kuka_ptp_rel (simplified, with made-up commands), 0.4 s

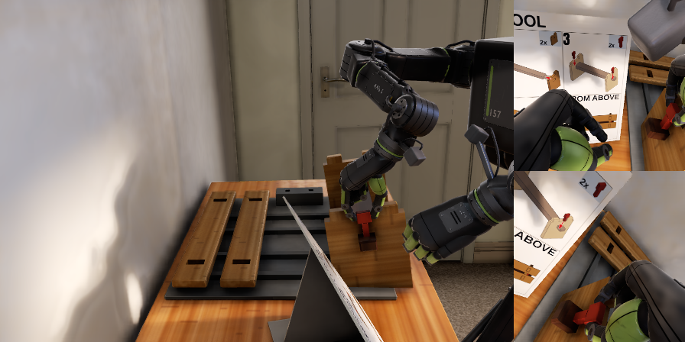R joints 98 -1 -103 85 73 -97 105, 471 40 187, -18 -14 -97, 91 -39 -11, 12, tips 14 29 124, 15 67 125, 7 45 63, -10 42 56, -22 42 51. L joints 63 73 -73 119 -99 39 -119, 447 184 194, -11 -67 -73, -99 1 14, 0, tips 15 -38 124, 16 -56 125, 6 -43 74, -9 -40 66, -21 -39 59. Torso joints 452. Base. Camera 904 828 599, -25 -91 -33, -96 29 -6

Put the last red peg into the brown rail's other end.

R: PTP_REL {A1 0.69, A2 0.15, A3 0.62, A4 0.07, A5 0.36, A6 -0.60, A7 -0.22}
R: GRIP(42.6)
R: SET_thumb({thumb_x 1.5, thumb_y -29.2, thumb_z 0.2})
R: SET_index({index_x -0.2, index_y 26.8, index_z 0.3})
R: SET_middle({middle_x 0.0, middle_y -0.5, middle_z 5.7})
R: SET_ring({ring_x 0.1, ring_y -2.2, ring_z 6.1})
R: SET_little({little_x 0.5, little_y -2.5, little_z 2.7})
L: PTP_REL {A1 -0.02, A2 0.16, A3 0.01, A4 0.27, A5 -0.17, A6 -0.05, A7 0.19}
L: GRIP(0.1)
